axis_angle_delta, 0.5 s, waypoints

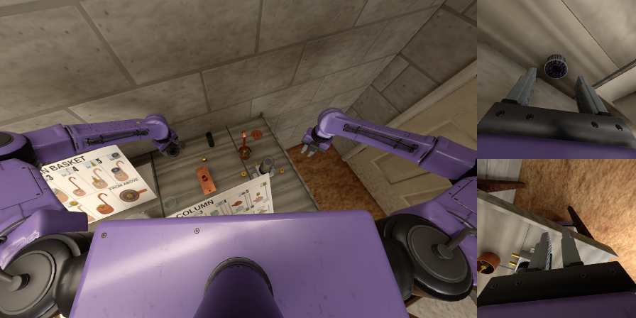R 421 -319 127, -1 0 -100, -56 -83 0, 21. L 493 310 74, 12 14 -98, -78 63 0, 66. Base. Head -2 66. Camera 111 -2 756, 41 -2 -91, -4 -100 0

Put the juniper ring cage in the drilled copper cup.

right position: 0.0 -0.1 -0.4; rotation: -0.30 -0.95 0.01 0.3
left position: 0.6 0.7 -4.5; rotation: 0.60 -0.47 -0.65 0.8
base: 0.0 0.0 0.0
